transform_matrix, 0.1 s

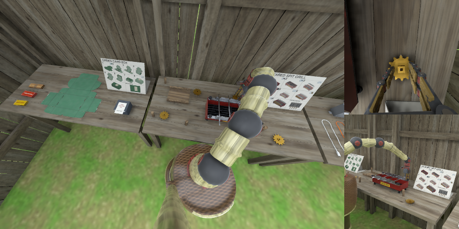R 578 -564 34, 0 0 -100, 97 -26 0, 44. Base. Camera 42 172 918, 46 -8 -88, -18 -98 0
matrix: 0.258 0.966 -0.001 0.578 0.966 -0.258 -0.004 -0.564 -0.004 0.000 -1.000 0.034; gripper: 0.044
base: 0.000 0.000 0.000

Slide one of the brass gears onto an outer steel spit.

matrix: 0.258 0.966 0.002 0.577 0.966 -0.258 -0.003 -0.564 -0.002 0.003 -1.000 0.034; gripper: 0.004
